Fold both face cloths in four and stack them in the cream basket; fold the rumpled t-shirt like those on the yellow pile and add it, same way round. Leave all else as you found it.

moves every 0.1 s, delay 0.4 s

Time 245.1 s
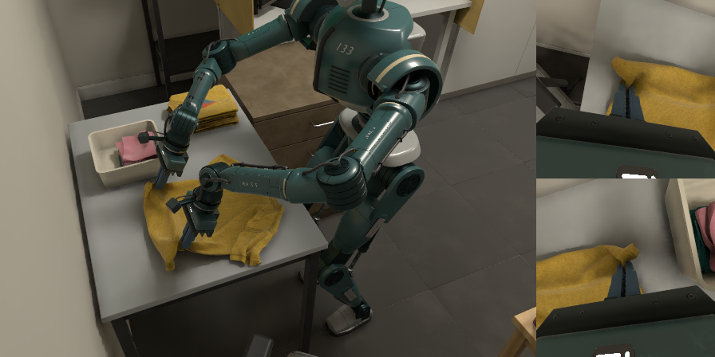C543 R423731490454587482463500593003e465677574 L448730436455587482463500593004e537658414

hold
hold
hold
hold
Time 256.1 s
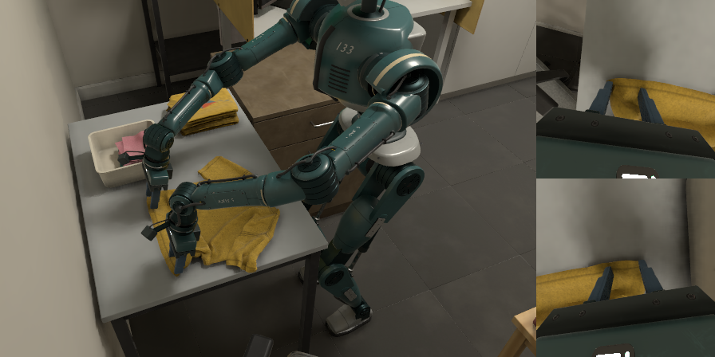C543 R417744487477597490463500593045e471677554 L442745432478597491462500593045e524667427

R501505498501500500490 L498504503
R501504498501500500490 L499504502500500500494
R500505498501500500493 L499505503
R501505498500500500490 L500505502499500499493
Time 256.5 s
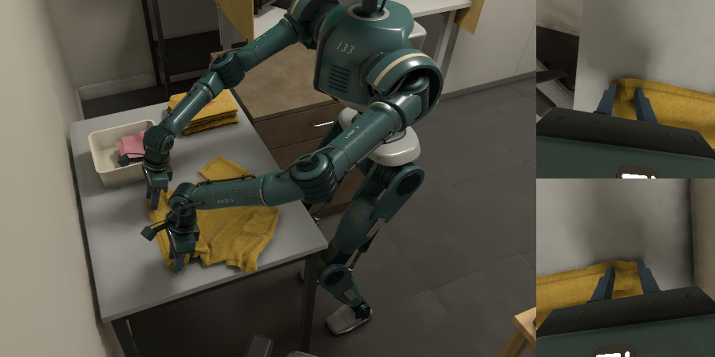C543 R417745486477597490463501593034e472677552 L441745432477597491462500593028e523667428

R501505498 L499505503
R501505499501501499494 L500505502500500499496
R501505497 L499505502
R501505498 L499505502
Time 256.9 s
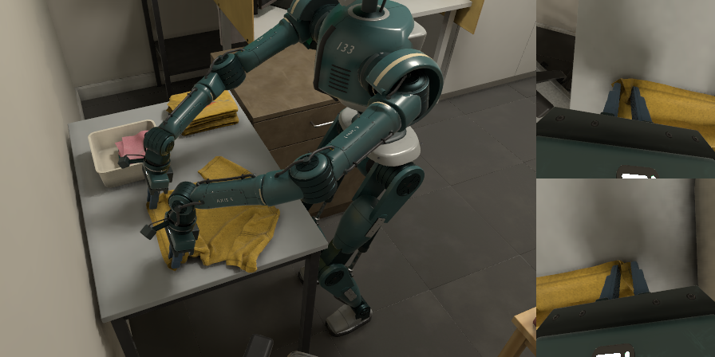C543 R418745485477597490462500593015e472677551 L441745434477597491462499593015e523667428

R501505498500500500495 L499505503
R501505497 L499505503
L500505502
R501505499
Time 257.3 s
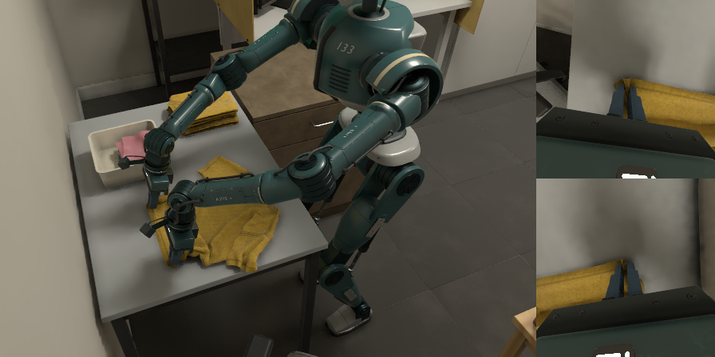C543 R418745484477597491463500593007e473677549 L440745434477597491462499593008e522667429

L500505501500500499495
hold
hold
L501505500
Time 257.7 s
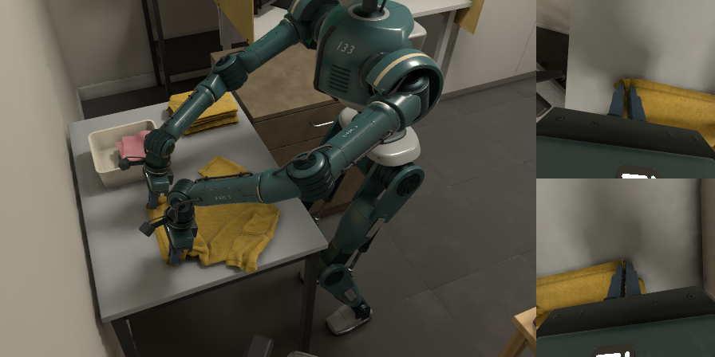C543 R418745483477597491463500593004e473677548 L440745435477597491462500593008e522667429

hold
hold
R500501500499500501500 L501500500499500502500
R500496500498500503500 L500495500498500504500
R498491501498500506500 L498490499497501507500
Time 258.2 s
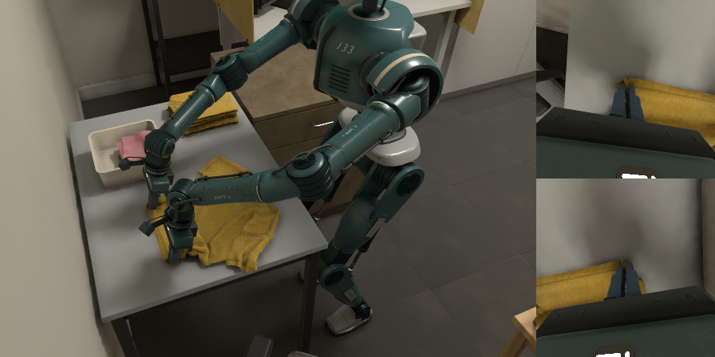C543 R418745483477597491463500593004e473677548 L440745436477597491462500593004e522667430

R496488500497500508500 L495488497496501509500
R491489498496500510500 L490489495496500510500
R485491495495500510500 L484491493496500510500
R482495494495500510500 L482494492496500510500
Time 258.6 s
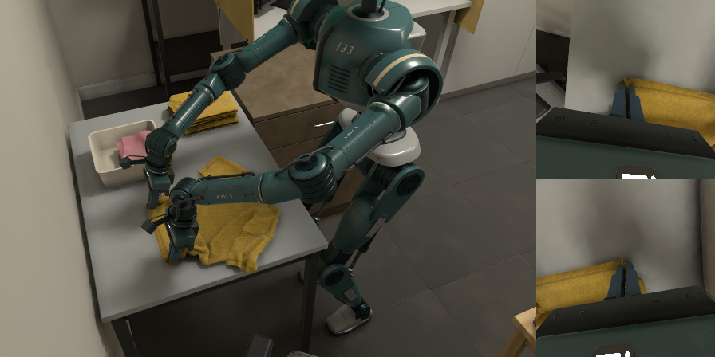C543 R418743483472595489463500593004e471677553 L439743435472595489463500593004e524666427

R481497494496500511500 L481497492496500510500
R483500494496500510500 L483501493496500510500
R484503493496500509500 L484503493496500509500
R484507494496500508500 L484507493496500508500
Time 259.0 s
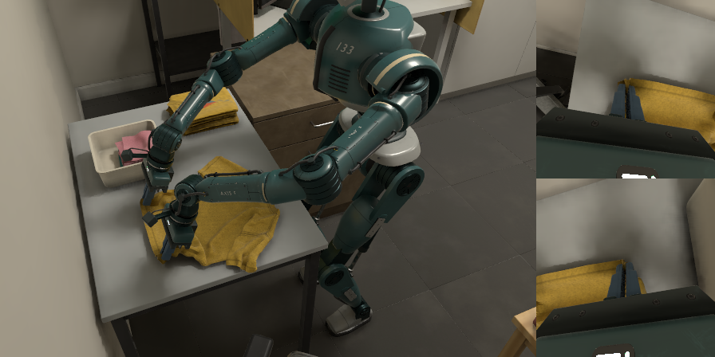C543 R414739481460590483463501593004e470678557 L435739433460590484463500593004e525665425

R485508494497500508500 L485509493496500508500
R488509495497500507500 L488509495497500507500
R492507496498500505500 L492507497498500505500
L496504499
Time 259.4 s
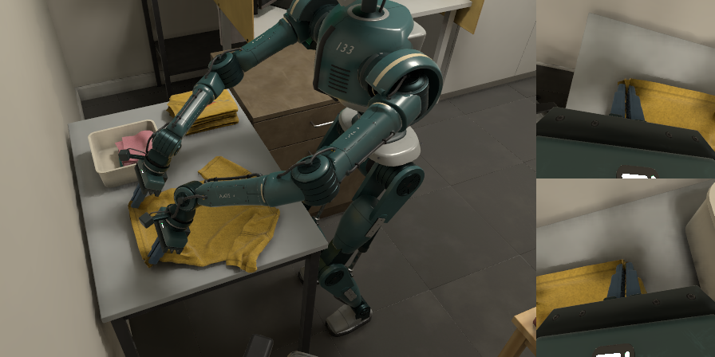C543 R405740479447582478463501593004e471679554 L426740430446582479463500593004e524668427

R499501500
hold
hold
hold
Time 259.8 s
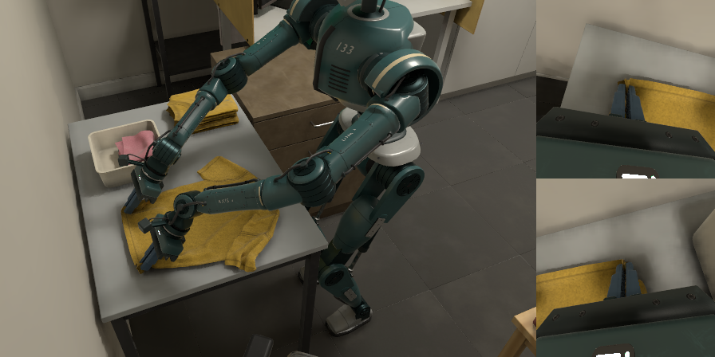C543 R402743477441577476463500593004e473680551 L423744428441577476463500593004e523672430

R499499500500500500514 L500499498500499500515e500496499
R498498501500500500511 L500498497500499500511e499495499
R498497502 L501497496
R498496503500500501510 L501496496500500501510
R498496504 L502495496
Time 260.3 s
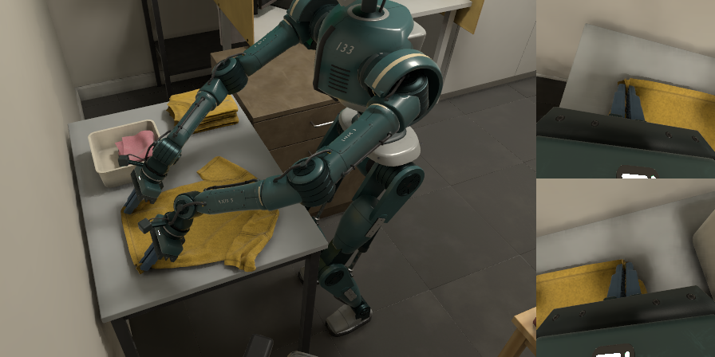C543 R401743477441577476463500593008e473680551 L423743428441577476463500593006e523671430

R498496505500500500520 L502495496500500500518
R498496504499500500500 L502495495
R498496504499500500512 L502496495500500500511
R499496505500500500500 L503496495
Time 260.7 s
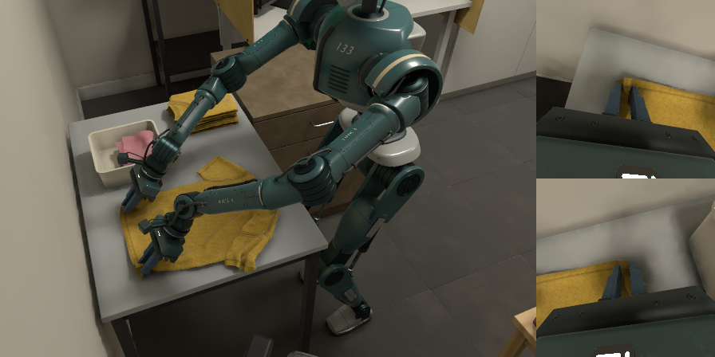C543 R401741479440577476463500593024e472680553 L423742427440576476462500593025e524670428

R501495506500500500506 L505495496500500500506
R503490507501500498500 L507491497501500498500
R506484508502500495500e490489511 L509485498502500495500
R514473510504500492500 L514475501503500492500
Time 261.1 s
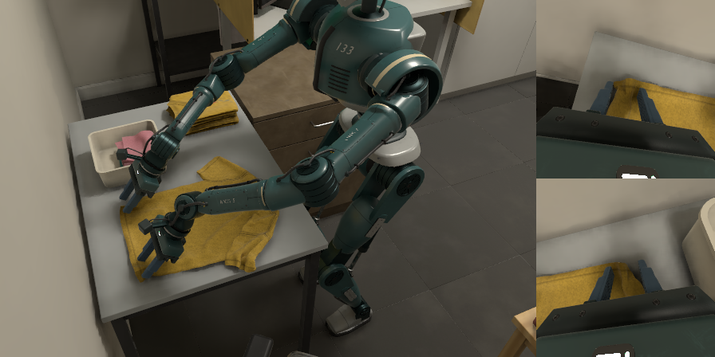C543 R400739480440576476463500593045e471680557 L424740424440576476462500593045e525668427

R522465513505500490500 L521469504504500489500
R528467517505500488500 L526472506505500488500
R531476520505500488500 L528480507505500489500e512482488
R534481524505500489500 L531487507505500489500e511484489
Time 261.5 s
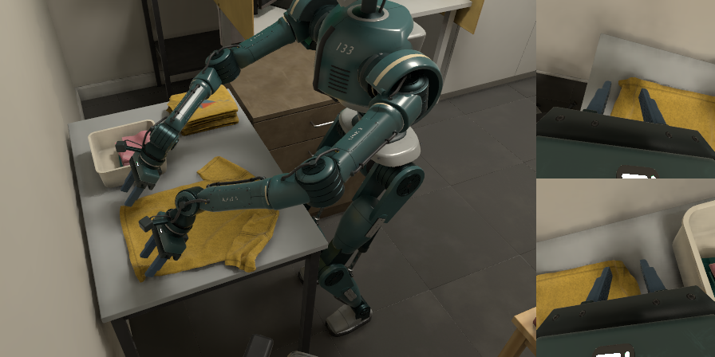C543 R403732484445581478463500593050e467676563 L428733424445581478462500593049e527664423

R537483527505500489500 L534489508505500488500
R537486530505501488500e495494527 L535491508505500488500
R536490531505501488497e496494526 L534493508504500489500
R533494532505500489500 L532496507504500490500
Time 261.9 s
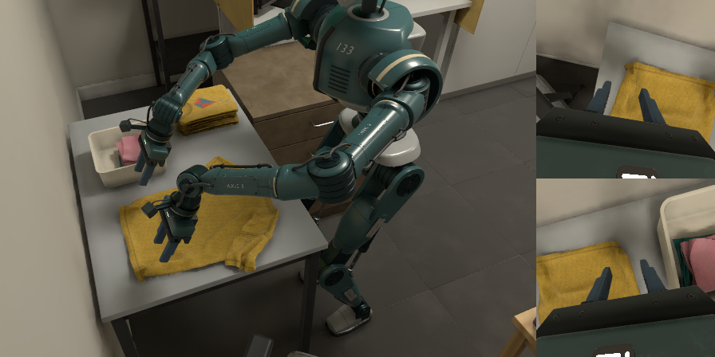C543 R416720492459590483462500593050e463671573 L440723426459590484462500593049e532655417

R529497532504500490500 L531498507504500490500
R525500533504500491500 L529500506504500491500
R522501536503500492500 L528501506503500493500
R519501539503500493500 L527502506503500493500
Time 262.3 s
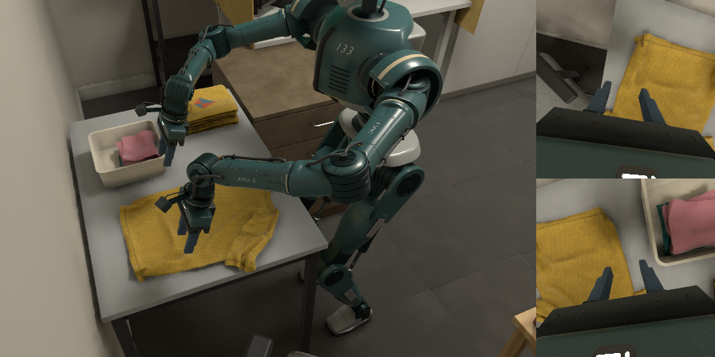C543 R430716503472595489463500593047e461669582 L453720429472595489462500593049e537653414

R516501542503501493500 L526502506503500493500
R513502546503501493500 L525503506503500493500e510496495
R511502547503500493500 L525505505502500494500
R509502549503500493500 L524506505502500494500
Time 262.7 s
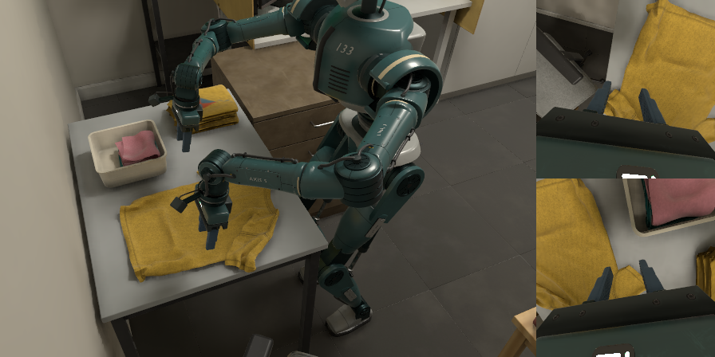C543 R441715520485599493462500593047e463670597 L467720432485599494462500593049e544652410

R506503548503500494500 L522508505503500494500
R503503540502500495500 L517507503502500495500
R501502528502500496500 L511505502502500496500
R501501514 L506503501
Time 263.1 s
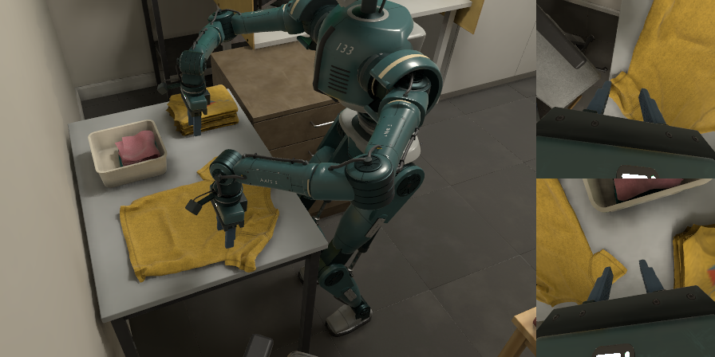C543 R446716540494600497463500593047e467669614 L477722434494600497462500593049e548651407

hold
hold
hold
L502502500500496500497
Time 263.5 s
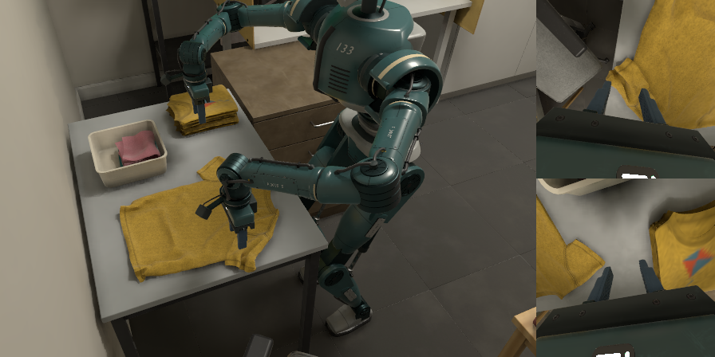C543 R448717553499600500463500593047e472668624 L483724435499600500462500593049e550652407

L504504499500492500496
L507507497500488500500
L509509497500485500500
L509510497500483499500
L507511498500483499500
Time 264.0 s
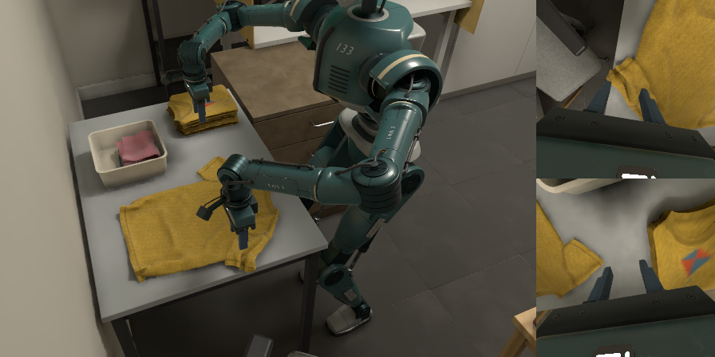C543 R448717553500600500463500593047e472668624 L483725435500600500459500591046e551653406

L506512498500483500500
L506512498500484500496
L505513498500484500500e501503500
L503514499499485500500e500501500
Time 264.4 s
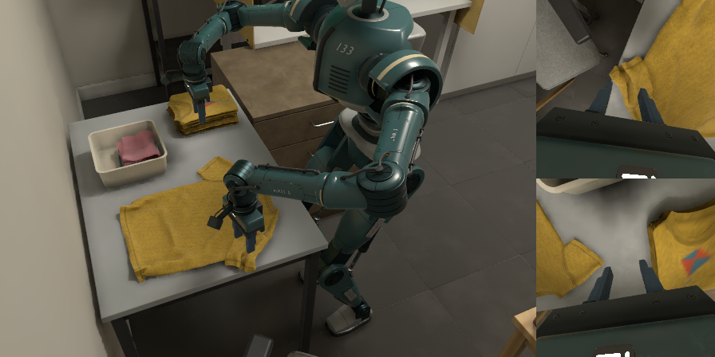C543 R448717553500600500463500593047e472668624 L487728434500600500442500581045e553654406

L502514499499490500500
L502514499500495500500
L501515499500496500500
L501516500500496500500
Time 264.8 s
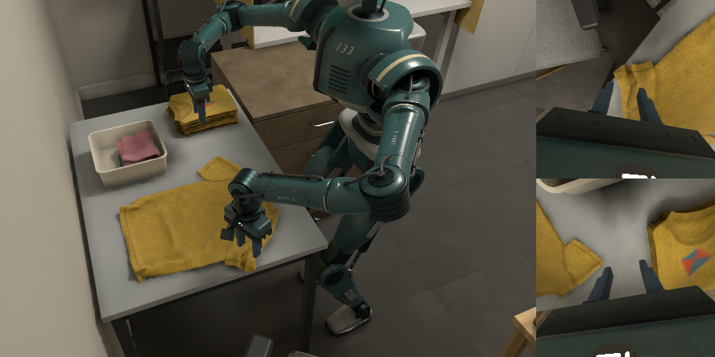C543 R448717553500600500463500593047e472668624 L489734433500600500422500562041e554656405

L501514500
L501510500500498500500
L500505500
hold
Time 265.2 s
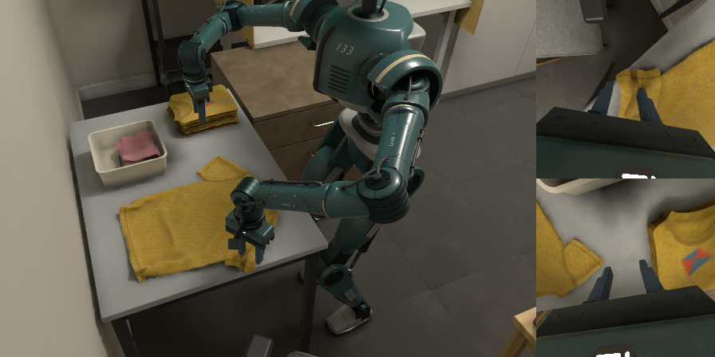C543 R448717553500600500463500593047e472668624 L490740433500600499417501556041e554658406

hold
hold
L500500500500500500491
hold
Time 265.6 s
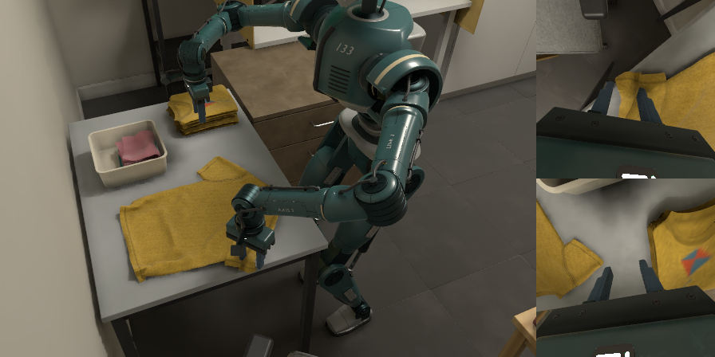C543 R448717553500600500463500593047e472668624 L490744433500600499415501553041e553660406

hold
hold
L500500500500500500492
hold
hold
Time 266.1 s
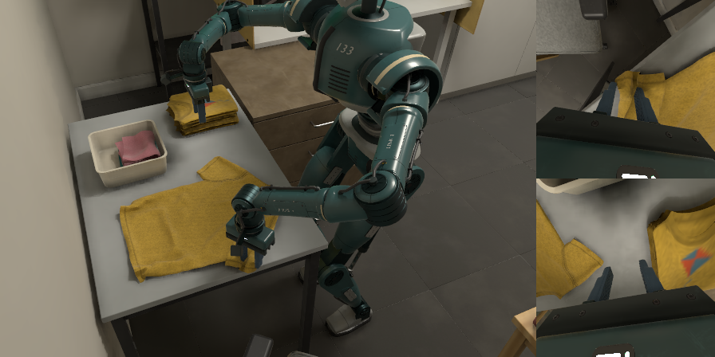C543 R448717553500600500463500593047e472668624 L490744433500600499415501553032e553660406

hold
L500501500500500500492
hold
hold
hold
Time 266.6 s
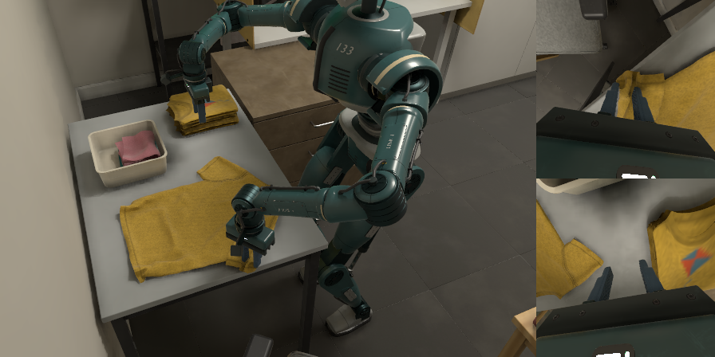C543 R448717553500600500463500593047e472668624 L490744433500600499415501553025e553660406

L500500500500500500492
hold
hold
hold
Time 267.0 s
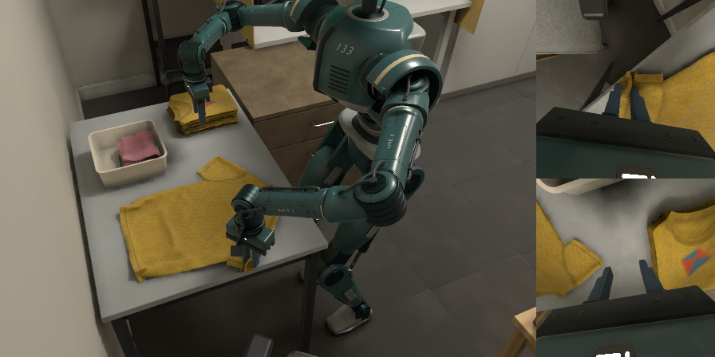C543 R448717553500600500463500593047e472668624 L490745433500600499415501553017e553660406

L500500500500500500495
hold
hold
hold
hold
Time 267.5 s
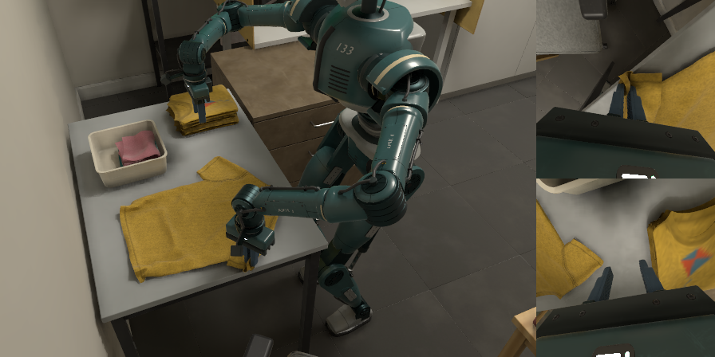C543 R448717553500600500463500593047e472668624 L490745433500600499415501553004e553660406

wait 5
L500496500
L500492501501499500500
L501487502
L503485502500498500500
L505484502500496500500
L507486502500495500500
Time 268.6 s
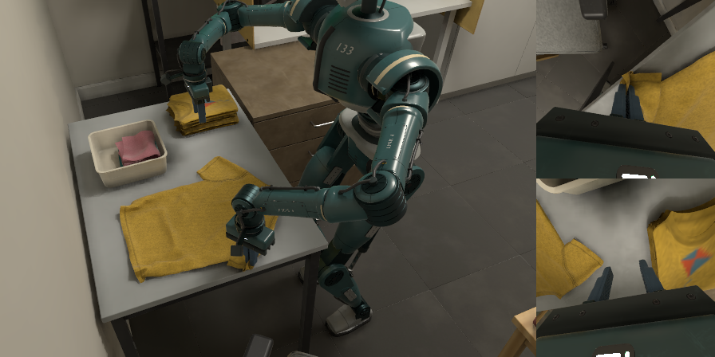C543 R448717553500600500463500593047e472668624 L490744433500600499415501553003e553660406

L510486501500494500500
L513488500500493500500
L515491500501492500500
L516494500501492500500
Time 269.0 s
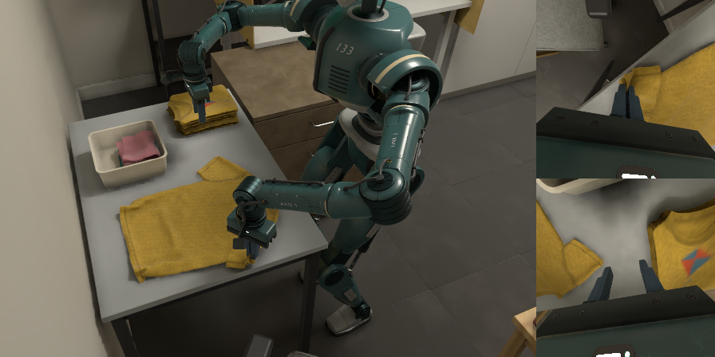C543 R448717553500600500463500593047e472668624 L492737434500600500413500549003e557657405

L516498500500492500500
L515502500500492499500
L515506500500492499500e511499498
L515508499500492500500e512498498
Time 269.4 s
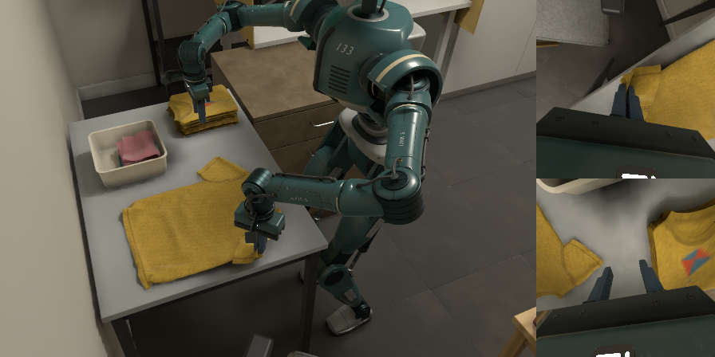C543 R448717553500600500463500593047e472668624 L497733434500600501408499539003e563656403

L513508500500494500500
L509507500500496500500
hold
L501501500500499500500
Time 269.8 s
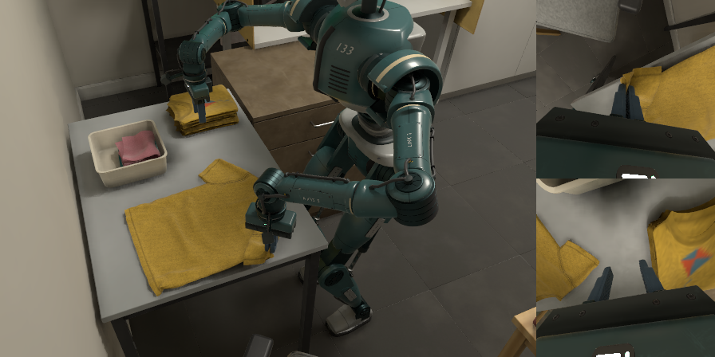C543 R448717553500600500463500593047e472668624 L504734434500600500404500528003e568655402

L501500500
hold
hold
hold
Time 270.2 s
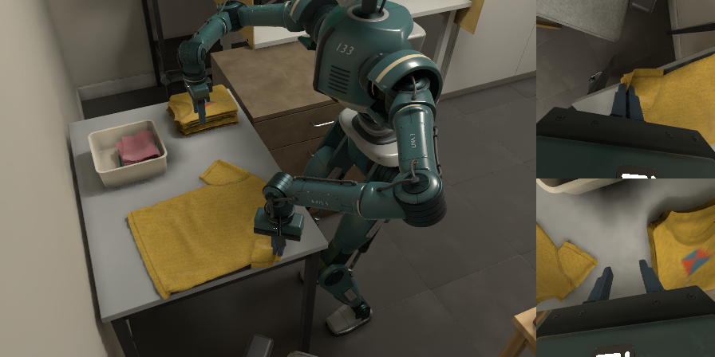C543 R448717553500600500463500593047e472668624 L507736434500600500403500523003e570656402

hold
R503500489500500501504e495498492
R508501476499499501516
R512502462499499502500
R514503454499499503515
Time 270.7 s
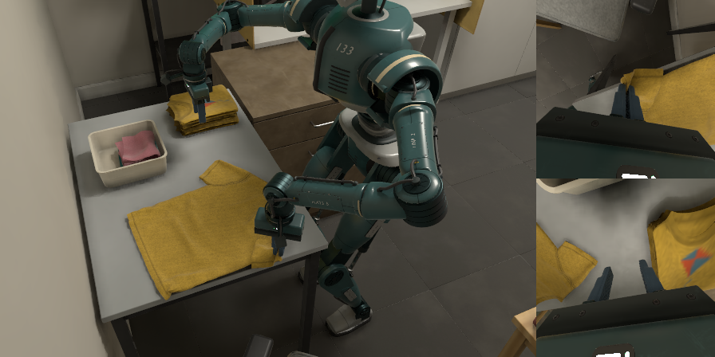C543 R448717553500600500463500593047e472668624 L507736433500600500403500523003e570656402

R514503451499499504500
R513504451498498504515
R512505452498498504500
R511506453498499503509
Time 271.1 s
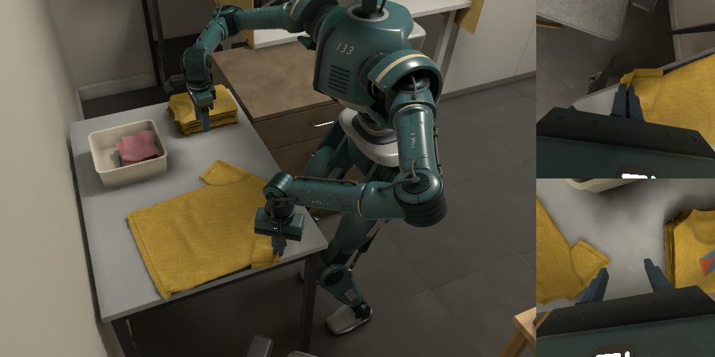C543 R452718538497600499462500592072e467670613 L507736434500600500403500523003e570656402

R511507452498499503500e497503456
R510507452498498504504
R508508451499498504500
R506510450499498504505
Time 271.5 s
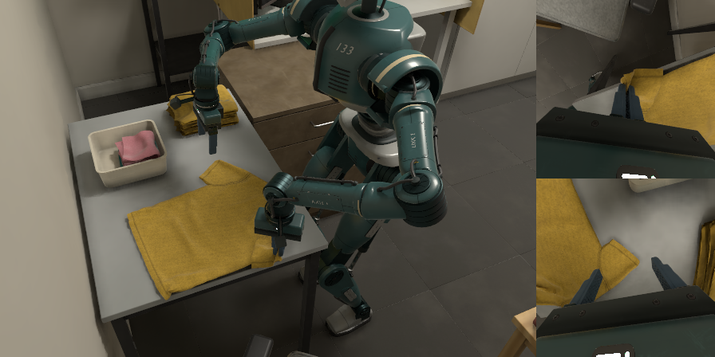C543 R457720517492600497460500592092e463674594 L507736434500600500403500523003e570656402

R505511450498498504500
R504512451498498504504
R503513455498498504500
R503513458498498504505
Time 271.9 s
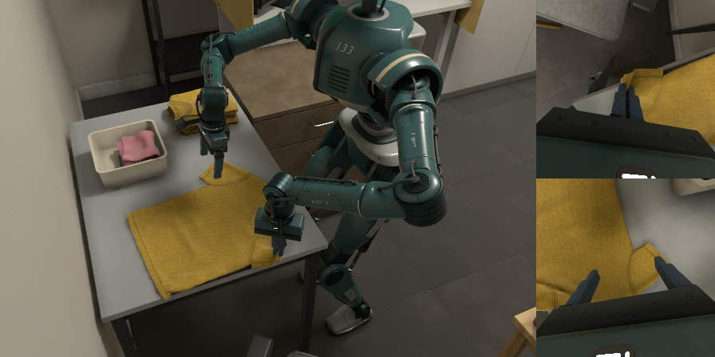C543 R460723496486599495458499591101e464675574 L507736433500600500403500523003e570655402

R502514465498498504500e513500470
R502515471498498504500
R501515477
R502516481499499501500
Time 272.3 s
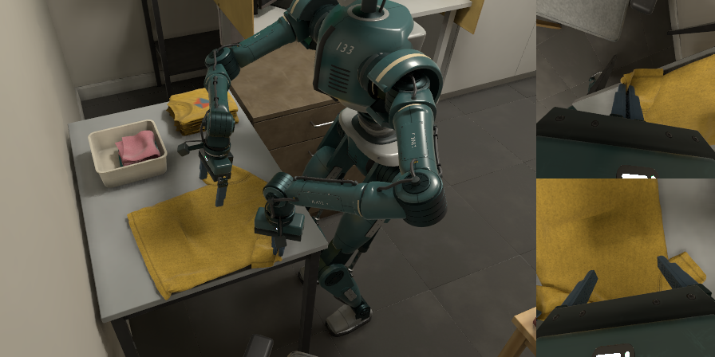C543 R462729476481598493455498589110e470677556 L507736433500600500403500523003e570655402

R501518485
R501518488
R501514492
R500510496
